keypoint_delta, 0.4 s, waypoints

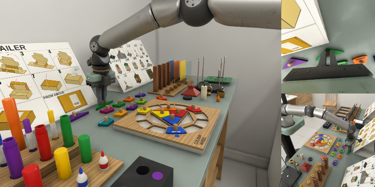R -172 233 693, -9 99 8, 68 0 73, 11. Base. Camera 1040, -1 29 96, 100 3 0

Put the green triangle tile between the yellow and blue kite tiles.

R507467493507499508493499492 B500500500
